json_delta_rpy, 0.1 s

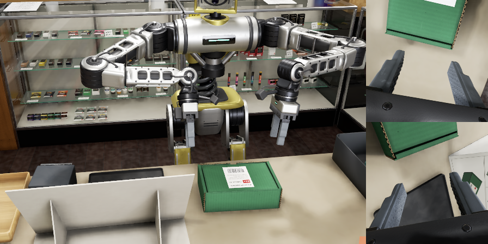R 397 -149 158, 54 -4 -84, 84 -6 54, 60. L 448 113 187, 16 -14 -98, -98 8 -17, 60. Base. Camera 1477 -344 818, -87 14 -47, 15 99 0

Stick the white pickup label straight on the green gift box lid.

{"right": {"position": {"x": 4.4, "y": -17.9, "z": 8.0}, "rotation": {"roll": 0.1, "pitch": 2.6, "yaw": -0.4}}}
